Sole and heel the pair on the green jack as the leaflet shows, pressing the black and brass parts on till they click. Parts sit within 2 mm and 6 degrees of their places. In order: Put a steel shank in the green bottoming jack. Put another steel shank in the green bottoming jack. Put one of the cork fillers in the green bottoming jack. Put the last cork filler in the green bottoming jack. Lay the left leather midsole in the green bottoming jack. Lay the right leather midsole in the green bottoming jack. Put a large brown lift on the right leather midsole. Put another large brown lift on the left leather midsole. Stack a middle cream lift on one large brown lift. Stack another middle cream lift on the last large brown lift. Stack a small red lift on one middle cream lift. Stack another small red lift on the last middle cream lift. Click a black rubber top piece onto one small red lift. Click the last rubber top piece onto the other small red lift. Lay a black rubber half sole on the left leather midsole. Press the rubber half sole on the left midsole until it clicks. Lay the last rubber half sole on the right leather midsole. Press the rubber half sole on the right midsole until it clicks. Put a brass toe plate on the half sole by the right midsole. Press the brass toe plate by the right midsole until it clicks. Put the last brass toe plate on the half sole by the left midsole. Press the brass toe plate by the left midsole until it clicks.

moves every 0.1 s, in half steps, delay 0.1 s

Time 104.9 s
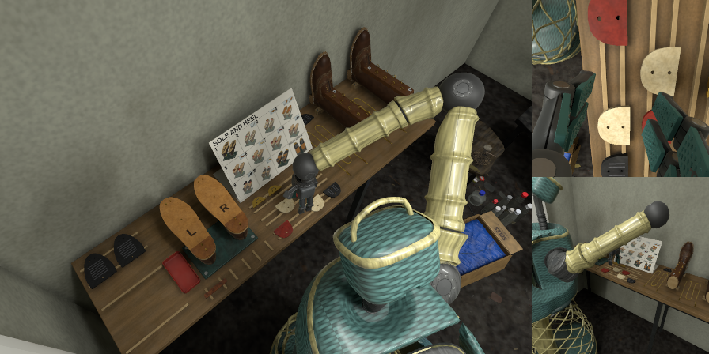C557 R529798417499600500458500591060e631683438

R574552547500468498500e576550505
R556554536500472498500e552542506
R535554523502478500500e526536509
R516542511502486500500e508526510
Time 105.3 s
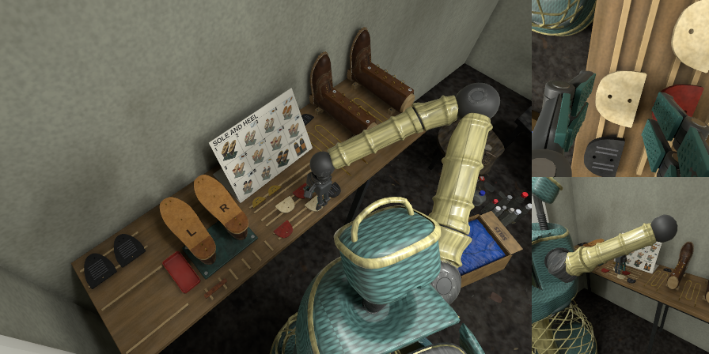C557 R544811426499600499438500578060e649696440

R504526504502492500500
R500514498
hold
hold
